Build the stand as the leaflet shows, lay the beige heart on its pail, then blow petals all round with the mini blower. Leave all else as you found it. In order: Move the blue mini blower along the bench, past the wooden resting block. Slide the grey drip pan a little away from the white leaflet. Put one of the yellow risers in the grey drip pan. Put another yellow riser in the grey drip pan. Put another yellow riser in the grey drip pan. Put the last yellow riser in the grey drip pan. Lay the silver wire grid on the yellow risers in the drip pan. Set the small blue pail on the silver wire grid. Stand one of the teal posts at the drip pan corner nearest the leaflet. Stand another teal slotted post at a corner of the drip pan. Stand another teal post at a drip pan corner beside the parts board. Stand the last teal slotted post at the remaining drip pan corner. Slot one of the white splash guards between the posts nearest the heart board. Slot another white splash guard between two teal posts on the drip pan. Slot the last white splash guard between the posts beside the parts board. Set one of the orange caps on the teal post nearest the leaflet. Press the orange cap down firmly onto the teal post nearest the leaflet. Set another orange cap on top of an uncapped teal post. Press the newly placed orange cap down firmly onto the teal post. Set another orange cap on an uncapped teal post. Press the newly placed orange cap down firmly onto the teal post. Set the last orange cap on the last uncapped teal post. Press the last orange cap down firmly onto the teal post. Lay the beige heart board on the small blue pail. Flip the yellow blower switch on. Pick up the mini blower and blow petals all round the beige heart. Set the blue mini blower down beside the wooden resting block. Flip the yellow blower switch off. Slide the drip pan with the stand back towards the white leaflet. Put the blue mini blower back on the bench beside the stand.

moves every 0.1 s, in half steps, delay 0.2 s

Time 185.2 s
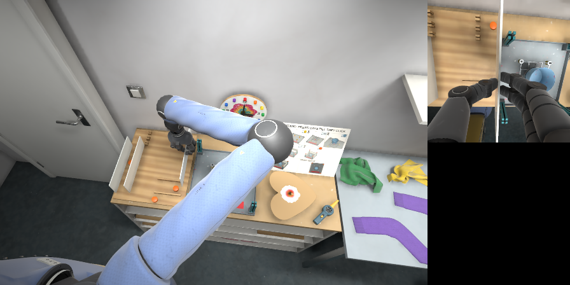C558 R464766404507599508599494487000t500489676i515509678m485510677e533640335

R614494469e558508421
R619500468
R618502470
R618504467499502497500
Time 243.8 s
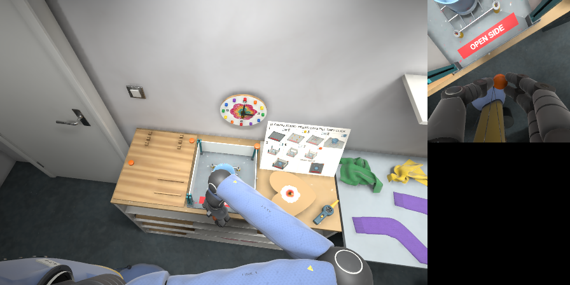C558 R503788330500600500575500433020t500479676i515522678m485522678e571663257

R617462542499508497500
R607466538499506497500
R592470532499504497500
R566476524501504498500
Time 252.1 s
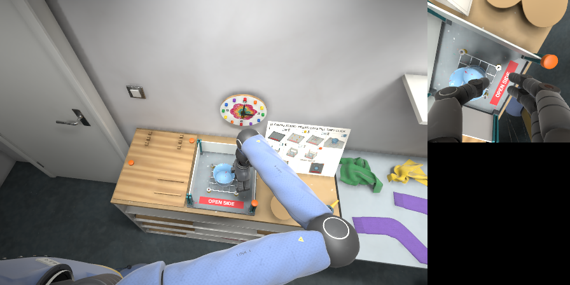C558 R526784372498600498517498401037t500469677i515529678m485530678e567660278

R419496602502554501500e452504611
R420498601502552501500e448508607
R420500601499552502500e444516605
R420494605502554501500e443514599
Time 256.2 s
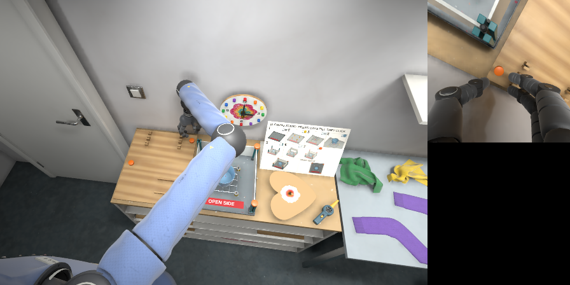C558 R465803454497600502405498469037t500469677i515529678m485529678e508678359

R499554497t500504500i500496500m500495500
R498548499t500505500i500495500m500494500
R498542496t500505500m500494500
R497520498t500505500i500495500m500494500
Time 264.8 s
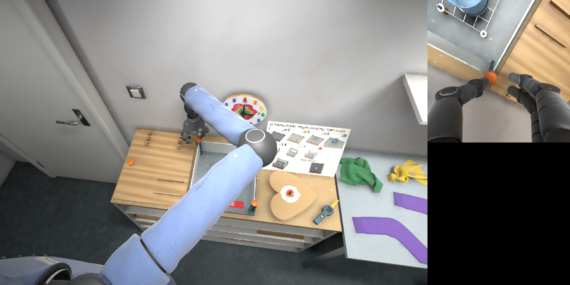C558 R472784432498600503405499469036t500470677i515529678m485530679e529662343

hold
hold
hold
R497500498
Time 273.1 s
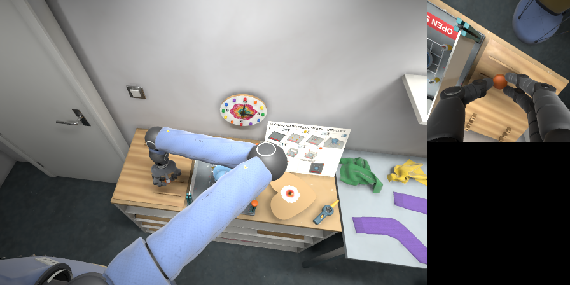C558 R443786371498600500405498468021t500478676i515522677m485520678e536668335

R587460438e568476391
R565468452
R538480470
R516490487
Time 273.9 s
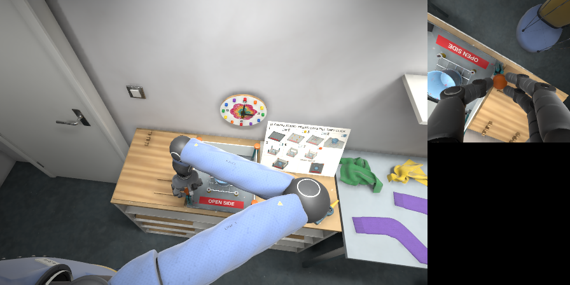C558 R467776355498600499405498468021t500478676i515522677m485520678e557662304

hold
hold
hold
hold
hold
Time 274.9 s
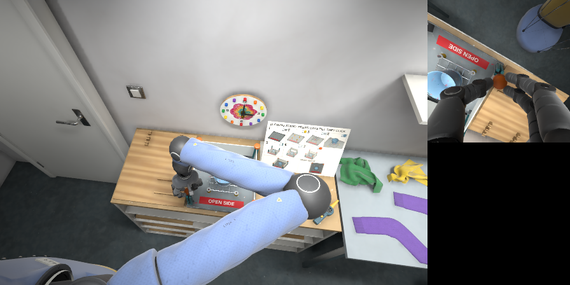C558 R467776355498600499405498468021t500478676i515522677m485520678e556658305

hold
hold
hold
hold
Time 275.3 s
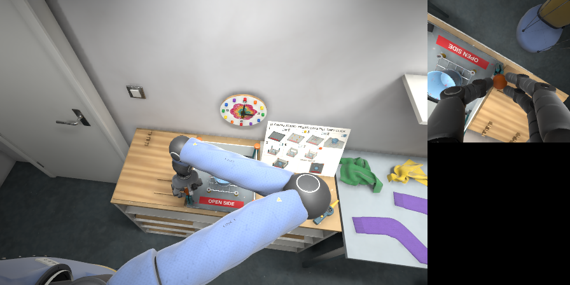C558 R467776355498600499405498468021t500478676i515522677m485520678e556658305

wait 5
R499510497
R501524498
R501530498
R498530499
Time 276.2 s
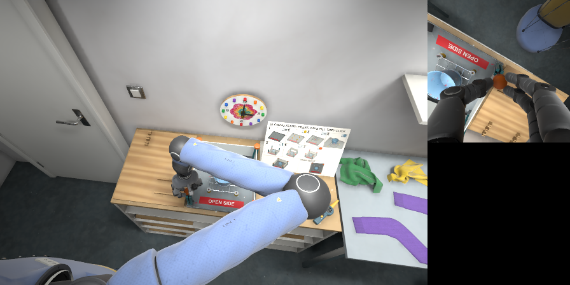C558 R467777355498600499405498468021t500478676i515522677m485520678e556658305

R497526498
R498520496
R497510498
hold
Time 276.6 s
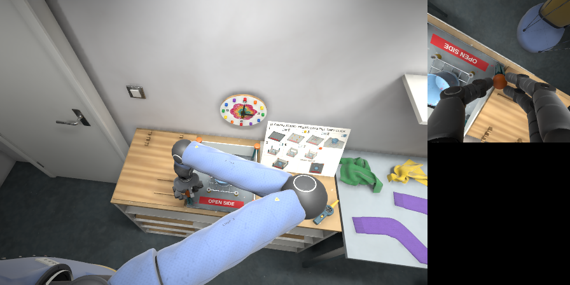C558 R468784355498600499405498468021t500478676i515522677m485520678e556662306

hold
hold
R498498499
R498502499
R497504498
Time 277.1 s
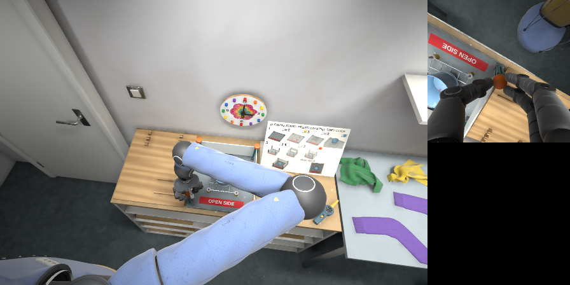C558 R468786355498600499405498468021t500478676i515522677m485520678e556663306

R497504498
R497504498
R498506496
R499504497
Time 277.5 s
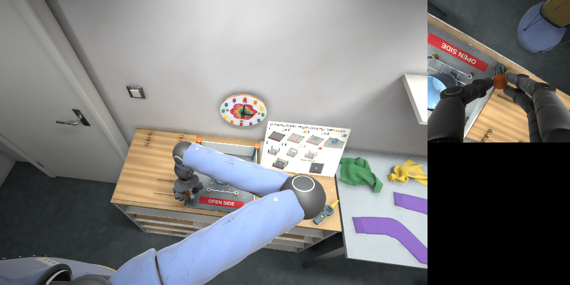C558 R468787355498600499405498468021t500478676i515522677m485520678e556664306

R498500499
hold
hold
hold
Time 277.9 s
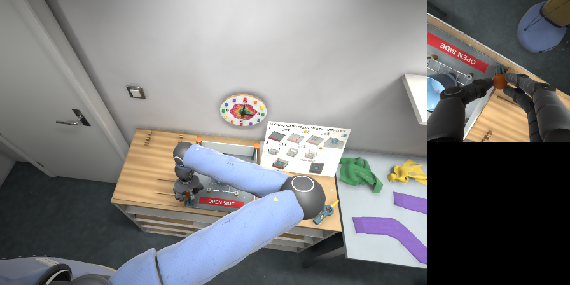C558 R468788355498600499405498468021t500478676i515522677m485520678e556664306

Rt500505499i500497499m500497499
Rt500501500i500499500m500499500
Rt500499500i500502500m500501500
Rt500497500i500503500m500503500
Rt500496500i500504500m500504500
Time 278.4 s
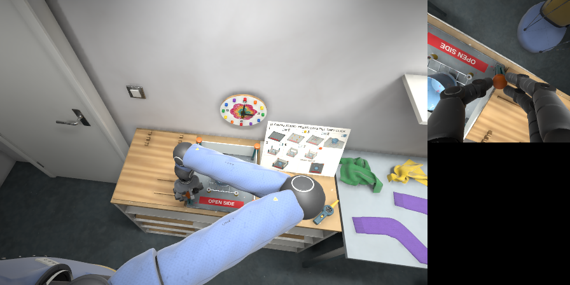C558 R468788355498600499405498468022t500477677i515522678m485521678e556664306

Rt500495500i500505500m500506500
Rt500496500m500505500
hold
Rm500502500
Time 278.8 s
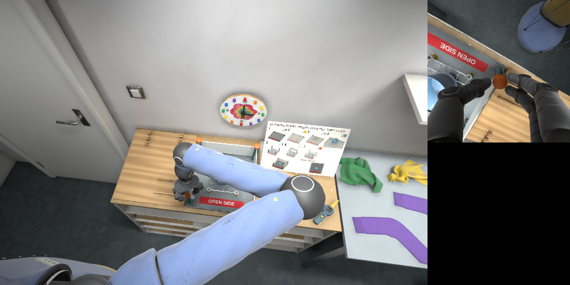C558 R468788355498600499405498468031t500472677i515527678m485525678e556664306

Rt500499500
R497490498
R497476498
R491472496
R480478494e497488508
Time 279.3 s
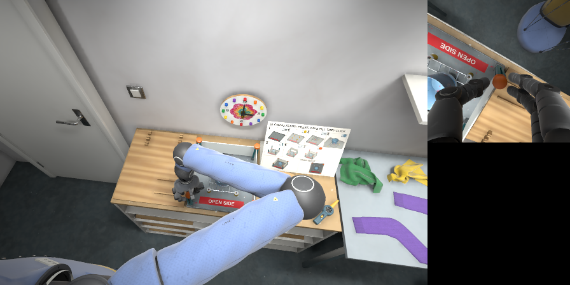C558 R468788355498600499405498468036t500470677i515529678m485529678e556664306

R470488491
R464494489
R469500488
R480504494
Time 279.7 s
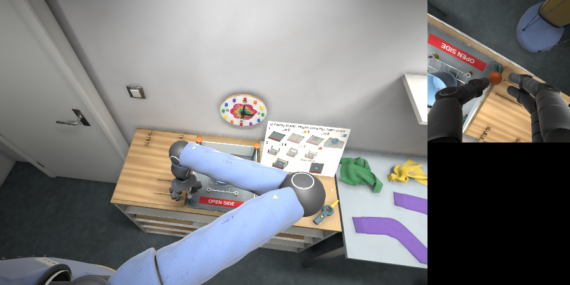C558 R464784354498600500405498468036t500470677i515529678m485529678e555662309

R489506495
hold
hold
hold
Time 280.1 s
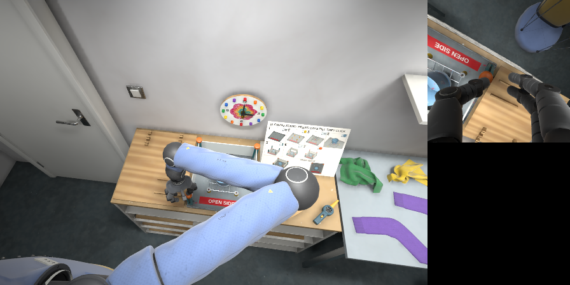C558 R460785353498600499405498468036t500470677i515529678m485529678e553663312

R497500498
R497506498
R498512499
R497514498
R497516498
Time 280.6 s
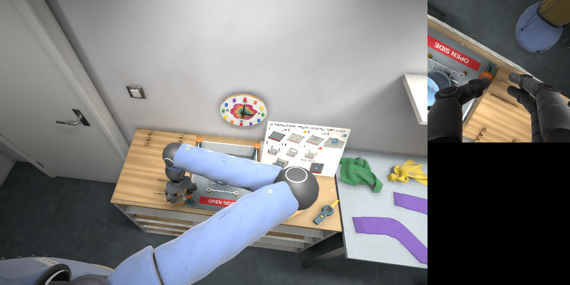C558 R460785353499600500405498468036t500470676i515529678m485529678e553663312

R497516498
R498516496t500498502
R498518496
Rt500497503
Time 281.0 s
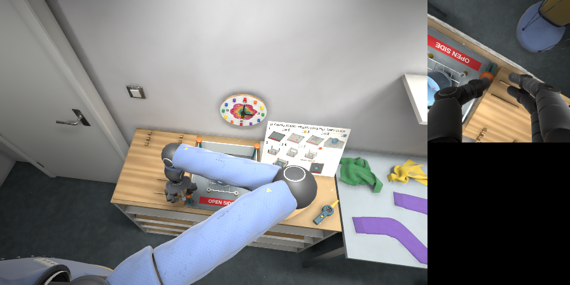C558 R460786353500600500405500468035t500471675i515529678m485529678e552664314

hold
Rt500496503
Rt500495503
hold
R498494499498500503500t500502502i500492500m500495500
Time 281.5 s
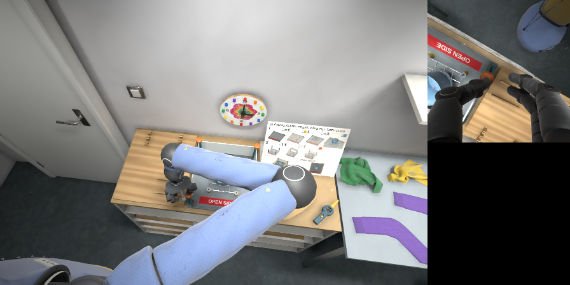C558 R460786353501600500405501468034t500472675i515529678m485529678e552664314

R498490496498500506500t500503501i500491500
R496478495t500507499i500496500m500495500
R497452493t500507499i500496500m500495500
R495444497499500502500m500495500e509470484
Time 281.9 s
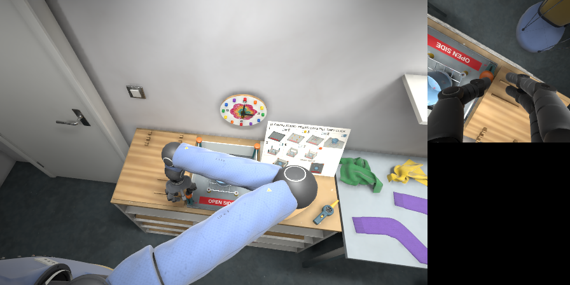C558 R460785353499600500405499468027t500473677i515522678m485525678e552663313

R494456498m500498500e502464494
R496474499m500498500e501478496
Re502494494
hold
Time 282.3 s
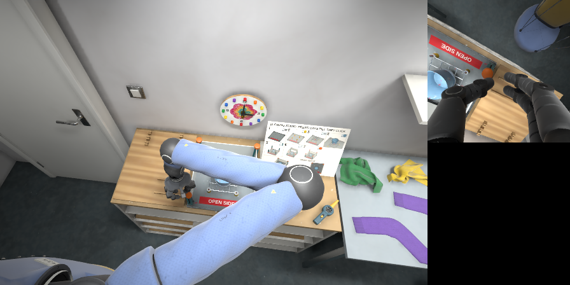C558 R460775352498600499405498468018t500479676i515520678m485521678e553657311

R499498497
hold
B500500496
B500500485
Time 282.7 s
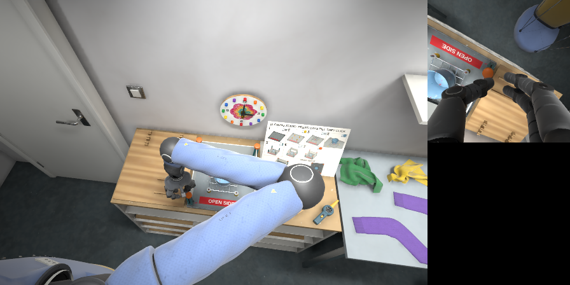C558 R460775353498600499405498469017t500479676i515519678m485520678e553656311

B500500471
B500500457
B500500445
B500500436
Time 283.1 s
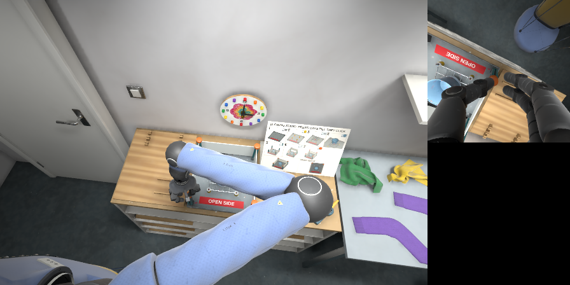C558 R467775347498600499403498474017t500479676i515519678m485520678e557656302

B500500433
B500500431
B500500434
B500500440
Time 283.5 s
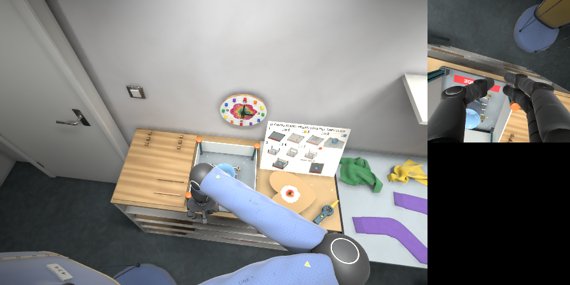C558 R486774328498600500400498491017t500479676i515519678m485520678e567656266

B500500451
B500500464
B500500479
hold
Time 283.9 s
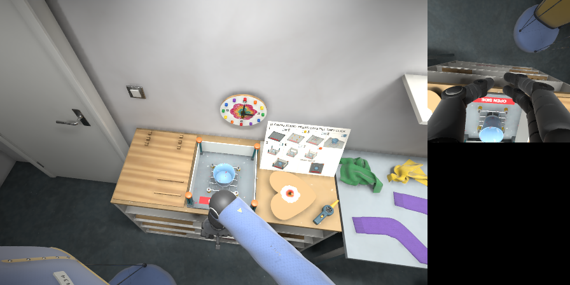C558 R502774305497600500401497511017t500479676i515519678m485520678e570656231

hold
hold
hold
hold
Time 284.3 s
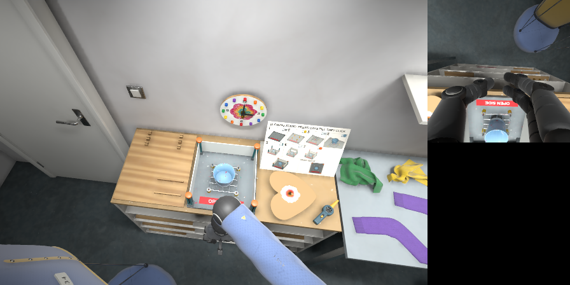C558 R504775302498600500401498513017t500479676i515519678m485520678e570656223

R502480504t500492500i500508500m500508500
R511468515t500483500i500517500m500516500e500466493
R535482541503500499500t500477500i500523500m500523500e499466497
R563504571506498499500t500474500i500526500m500526500e499486504
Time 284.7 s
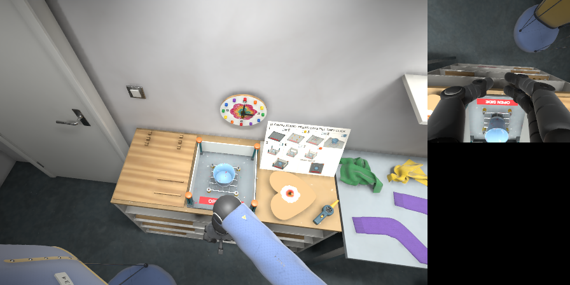C558 R504772303497600500401497513026t500475676i515523678m485523678e570655223

R578518584506498502500t500474500i500527500m500527500e500504507
R584520590509498501500t500477500i500523500m500523500e500510510
R587520589t500486500e502514518
R585520588508500498500e498514530
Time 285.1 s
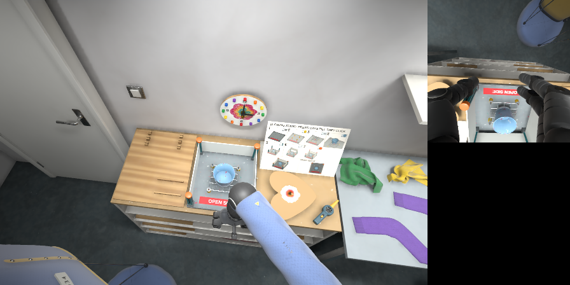C558 R519774318496600504401496512089t500443677i515555678m485555679e569651226

R584520593510498500500e498516530
R584520590510498500500e497514537
R584520590508498498500i500501500
R584520590508500498500
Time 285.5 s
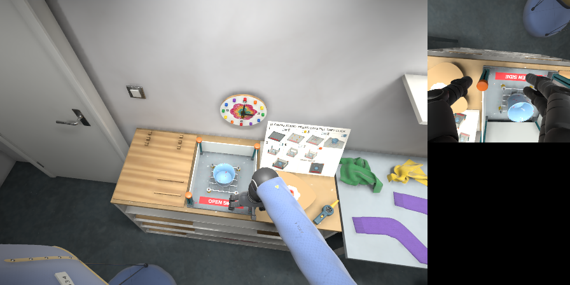C558 R538779339495599509401494510109t500433677i515565678m485565678e569653233

R585522591510500500500
R582520589511498498500e488520555
R582518589509498497500e487526564
R582518589508500498500e484538569
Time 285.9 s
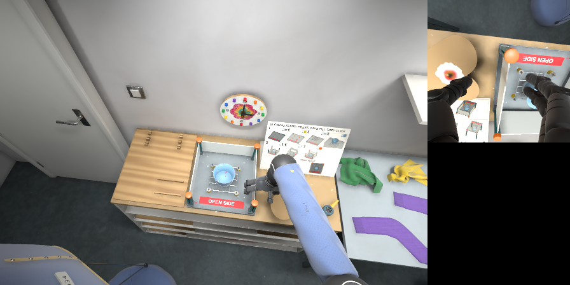C558 R557784359494599514401492509109t500433677i515565678m485565678e567657245

R584520593510500500500
R582526589508498498500
R584520590509498497500
R580524588509500497500
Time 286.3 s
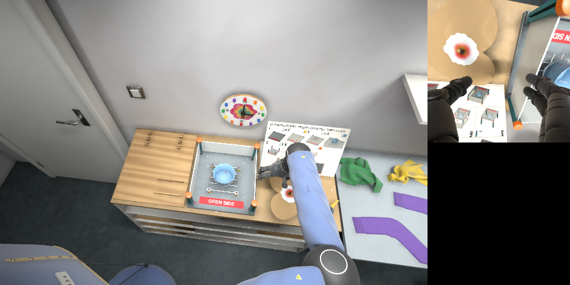C558 R576789379493598519401491507109t500433677i515565678m485565678e563663261

R563538568507500497500
R541554546507500497500
R520554521
R505544506
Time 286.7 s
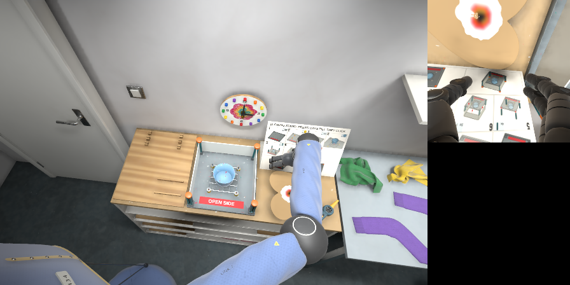C558 R591797396492597523401490505109t500433677i515565678m485565678e554671281

R498524499
hold
hold
hold
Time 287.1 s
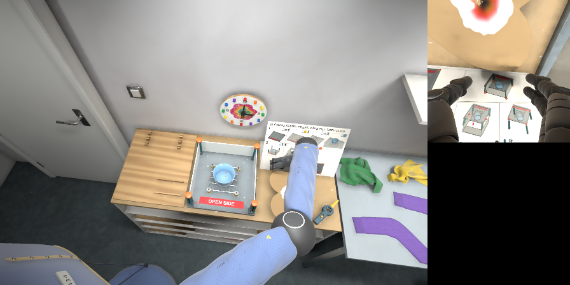C558 R594805398493597525401491505109t500433677i515565678m485565678e550679286

hold
hold
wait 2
R496496495
Re493502517
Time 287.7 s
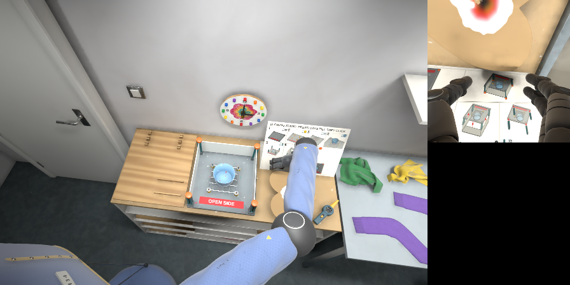C558 R594805399493597525401491505109t500433677i515565678m485565678e550679286

R498494496
hold
hold
hold
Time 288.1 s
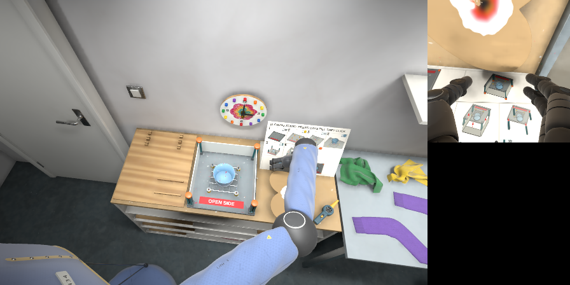C558 R594805398493597525401491505109t500433677i515565678m485565678e550677285

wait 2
R498514496
R497530493
R497532493
R498526496
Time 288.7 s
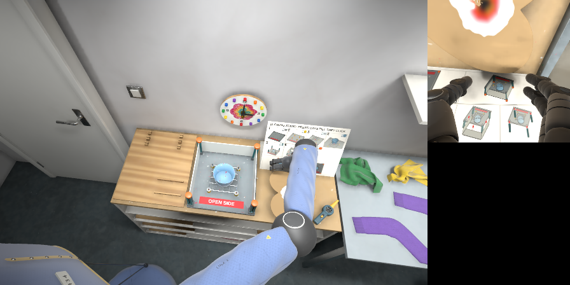C558 R594807397493597525401491506109t500433677i515565678m485565678e550678286

R497522498
R495520494
R492510490
R491500484
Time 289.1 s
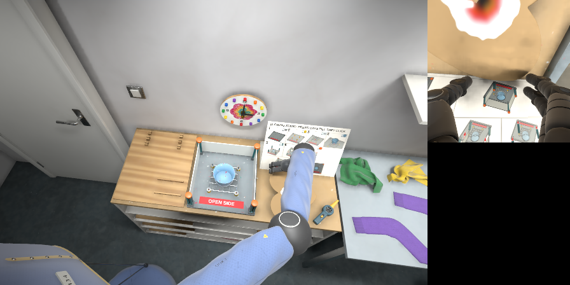C558 R594814397493597525401491505109t500433677i515565678m485565678e549683287

R492496480
R492498480
R491498482
R490498483
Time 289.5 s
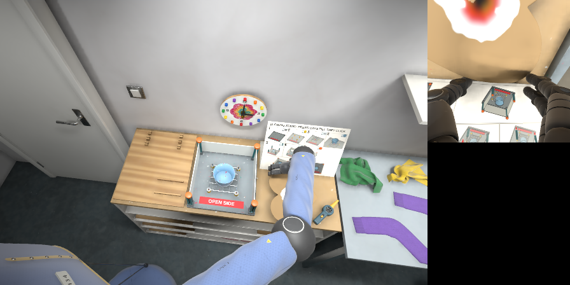C558 R593815394493597525401491505110t500433677i515566678m485565678e551683283

R491496482
R491496482
R492490487
R495482494
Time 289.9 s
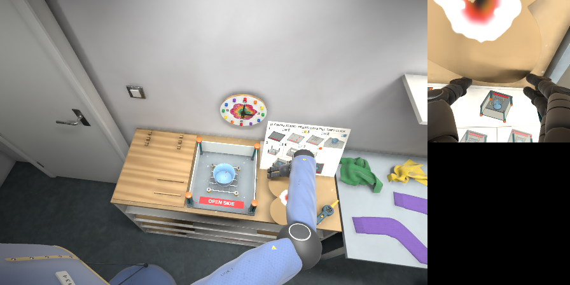C558 R592815391493597525401492505110t500433677i515566678m485565678e553682279

R498468499i500499500
R497456501
R498452499
R497456498
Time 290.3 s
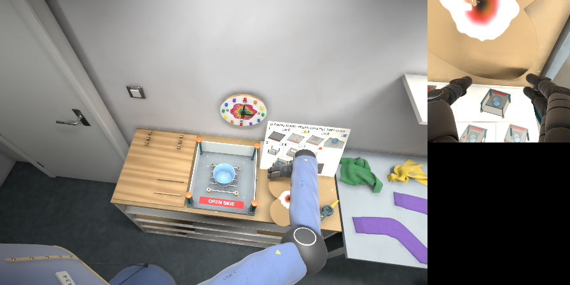C558 R591811389493596525401492505109t500433677i515566678m485565678e555680276

R496474499
hold
hold
hold
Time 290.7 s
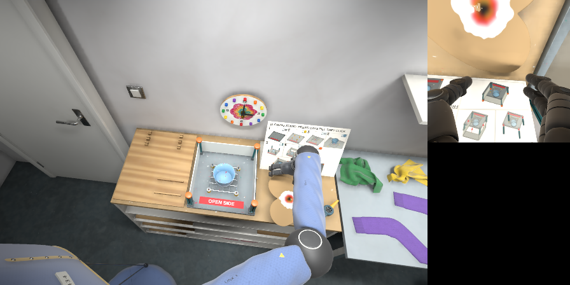C558 R591804389493596525401492506109t500433677i515565678m485565678e557676274

hold
hold
R493494475505492489500t500508500i500492500m500492500
R490492452510486478500t500512500i500488500m500489500
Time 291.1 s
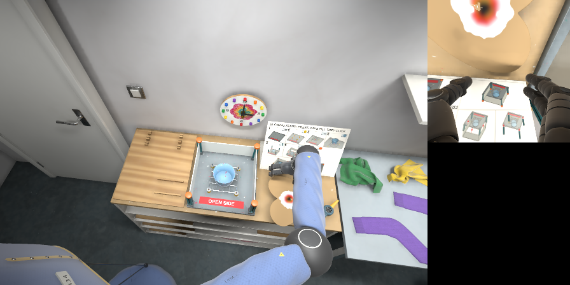C558 R591804389493597525401491505109t500433677i515565678m485565678e557676274

R487490428514482469500i500488500m500489500e541480388
R484490418518476464500t500507500i500488500m500489500e538476383
R483490413519474462500t500504500i500488500m500488500e531476378
R480492406522472457500t500505500i500488500m500488500e526486360
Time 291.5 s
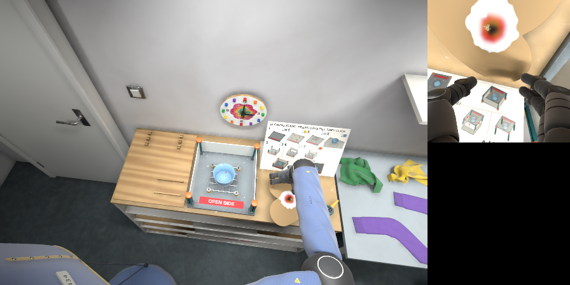C558 R590803378508594533401510494087t500444677i515553678m485554678e563672257

R479494400524470456500t500507500i500488500m500488500e520502348
R481492394525468454500t500511500i500488500m500488500e508516348
R481492397525468454500t500512500i500488500m500488500e501520352
R484494401524470456500t500512500i500488500m500487500
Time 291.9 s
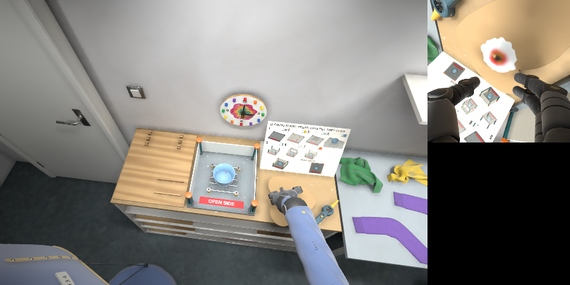C558 R587801358528581551413544478065t500451677i515539678m485539678e569667227

R485494407524472458500t500512500i500488500m500487500
R487494410523474460500t500513500i500494500m500493500
R489496410523472460500t500513500i500495500m500494500e482534417
R489496407524472456500t500501499i500498499m500498499e482534434
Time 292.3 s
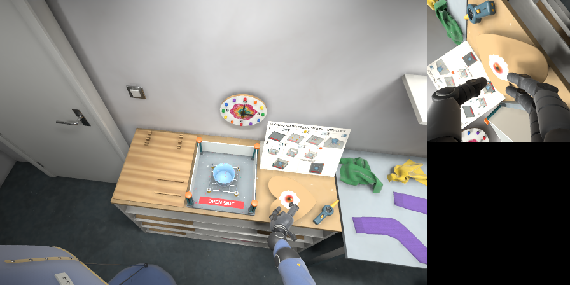C558 R584799337538561570438573471035t500466677i515524678m485524679e569672197

R489494407526472455500t500503500i500497500m500497500e484538453
R488498404528470453500t500503500i500499500m500498500e487542469
R492506414528472453500t500508498i500497499m500496499
R497520444529480462500t500504500i500499500m500499500
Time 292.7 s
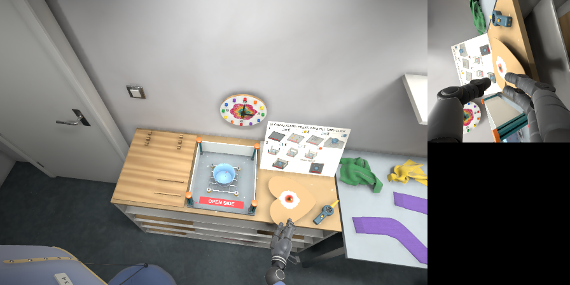C558 R582798317537536586469592475024t500474677i515521678m485520678e565678181

R498534474529486472500t500502499i500498499m500498499
R498540499526492479500t500500501i500500501m500501501
R499540509524496487500t500502500i500499500m500499500
R496524509515498493500t500505499i500496499m500496499
